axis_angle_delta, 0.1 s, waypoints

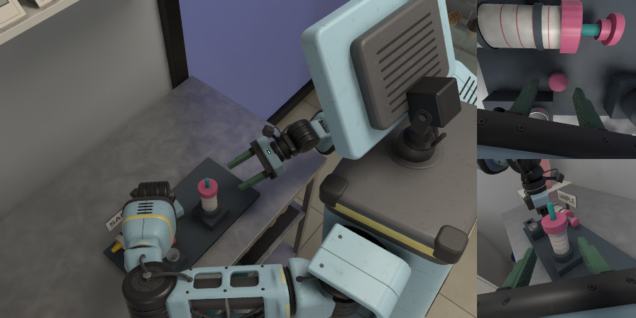R 384 36 171, 48 81 -34, 86 -50 1, 66. L 469 255 68, 0 -1 -100, -28 -96 1, 54. Base. Camera -29 592 1182, 35 -48 -80, -81 -58 -1

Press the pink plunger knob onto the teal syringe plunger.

right position: 0.0 0.0 0.0; rotation: 0.11 0.36 -0.92 0.3
left position: 0.0 -0.2 -1.5; rotation: -0.15 0.93 0.33 0.4
base: 0.0 0.1 0.0
